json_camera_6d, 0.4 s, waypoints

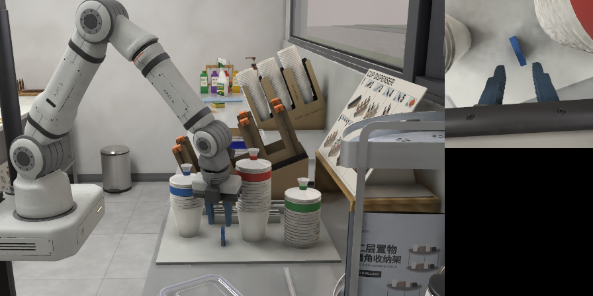R -6 178 1211, 7 89 45, 95 7 -30, 34. Camera 573, -1 -96 -26
{"arm": {"position": [-0.006, 0.178, 1.211], "rotation": [0.297, -0.450, 0.842, 0.952, 0.073, -0.297], "gripper": 0.034}}

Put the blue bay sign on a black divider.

{"arm": {"position": [-0.001, 0.217, 1.231], "rotation": [0.298, -0.450, 0.842, 0.952, 0.071, -0.299], "gripper": 0.034}}
